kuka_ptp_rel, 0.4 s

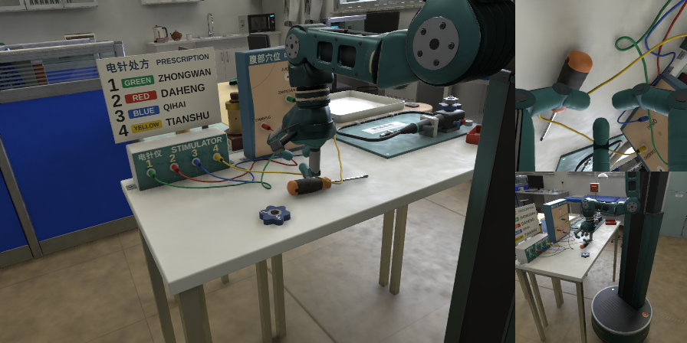R joints 54 -15 110 2 -103 15, 225 -229 66, 19 -50 -85, 31 -79 53, 28, tips 0 -22 137, 19 11 137, -19 11 137. Torso joints 814. Base. Camera 231 481 348, 11 -92 -39, -99 -8 -7

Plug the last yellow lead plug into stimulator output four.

PTP_REL {A1 0.45, A2 -0.19, A3 0.08, A4 0.12, A5 0.09, A6 -0.43}
GRIP(23.7)
SET_thumb({thumb_x 0.0, thumb_y 7.3, thumb_z 6.1})
